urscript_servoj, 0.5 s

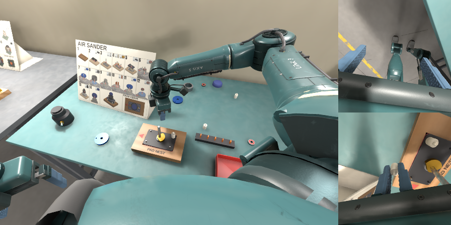R joints 89 47 -104 105 -95 75 -17, 444 -204 81, 0 0 -100, -97 25 0, 15. L joints 102 58 -107 135 -89 81 -104, 318 200 153, -1 0 -100, 0 -100 0, 110. Torso joints 460. Base. Head -30 48. Camera 98 -39 526, 58 -33 -74, -50 -87 0
servoj([1.5501, 0.8203, -1.8203, 1.8335, -1.6570, 1.3154, -0.2881]) # right
rq_move(220) # right
servoj([1.7872, 1.0145, -1.8655, 2.3528, -1.5589, 1.4171, -1.8202]) # left
rq_move(0) # left
set_torso([0.460])
set_base([0.000, 0.000, 0.0000])
set_head([-0.5238, 0.8384])

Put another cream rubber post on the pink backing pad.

servoj([1.5138, 0.6648, -1.8113, 1.8514, -1.6952, 1.3088, -0.2783]) # right
rq_move(255) # right
servoj([1.7885, 1.0152, -1.8646, 2.3538, -1.5586, 1.4174, -1.8200]) # left
set_base([0.000, 0.000, -0.0001])
